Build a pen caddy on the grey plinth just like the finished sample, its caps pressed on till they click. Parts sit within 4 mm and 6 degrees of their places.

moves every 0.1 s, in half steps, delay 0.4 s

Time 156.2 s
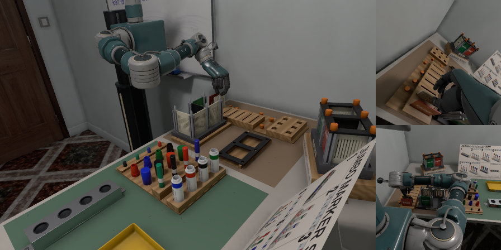C527 R527596503500600500573500431015t515532624i524562626m506562626r490540566l478538559e459553453

R499518504e496504499
hold
hold
hold
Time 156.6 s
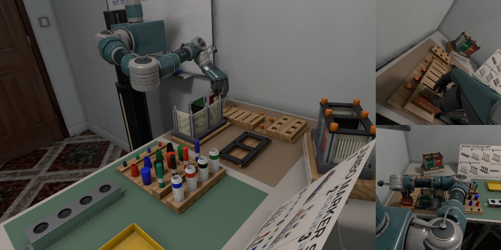C527 R525600504500600500573500431015t515532624i524562626m506562626r490540566l478538559e459556454

Rt500502500i500496500m500497500
Rt500504500i500494500m500494500
Ri500494500
Rt500504500i500494499m500494499
Rt500504500i500494499m500494499
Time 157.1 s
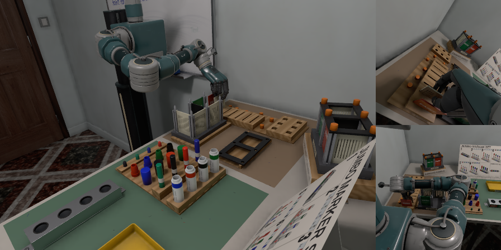C527 R525602504500600500573500431015t515532624i524562626m506562626r490540566l478538559e458556454

Rt500504500i500495500m500495500
R500496504t500501500i499500500m499500500
R500480504t500504499i499499499m500499499r500500499l501501500
R500460504t501508497i499497498m500497498r500500497l501501498
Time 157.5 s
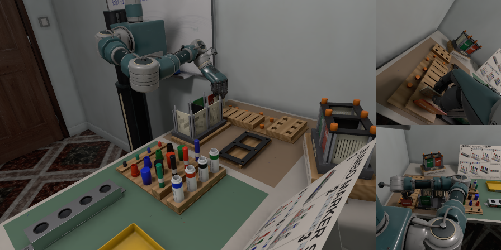C527 R525602504500600500573500431002t515537624i524554625m506554625r490540566l478538559e458556454

R499440502
R499426502i499495499m499495498r500500497l501500497e506438496
R499408502500498500500r500500497e504408495
R499394502500496500500i499495498r500500497l500500498e494386493
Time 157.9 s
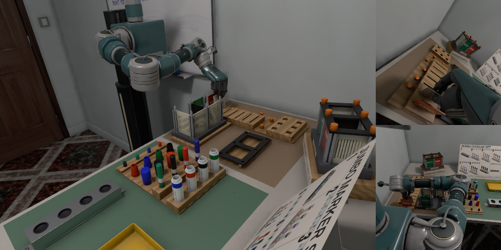C527 R526599504500600500573500431001t515538624i524553625m506553625r490540566l479539559e459555454

R495400496500486500500i499496498r500500497l500500498e478412490
R493418489498476499500e464446482
R490452486500466500500t501508498m500497498r500501497l500501498e453482476
R493472485500462500500e452502474
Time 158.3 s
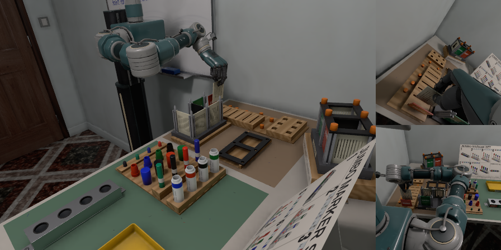C527 R526585504500600500573500432000t515538624i524552626m506552625r490540562l479539556e460543453

R491488484500460500500e452522474
R491492484498460499500r500501499l500501499e450528473
R490494486499460497500
R490492486501460498500
